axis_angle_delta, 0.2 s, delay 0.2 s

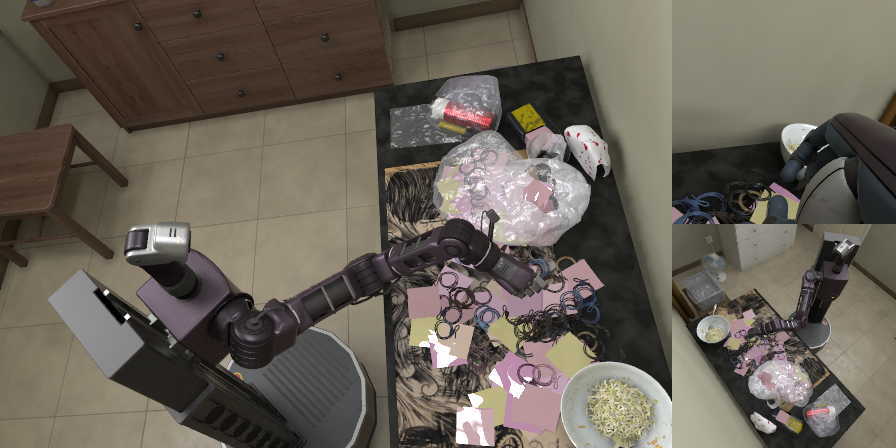R 560 -496 166, 37 -30 -88, -12 -95 28, 6, tips 14 26 91, 15 53 91, 6 37 62, -8 34 55, -18 33 50. Camera 94 -759 1375, 21 49 -84, 69 -69 -23

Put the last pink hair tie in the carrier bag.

position: -5.8 -3.2 -3.9; rotation: 0.34 -0.20 -0.92 18.6; gripper: 0.6; thumb: 0.0 0.0 0.0; middle: 0.0 0.0 0.0; ring: 0.0 0.0 0.0; little: 0.0 0.0 0.0
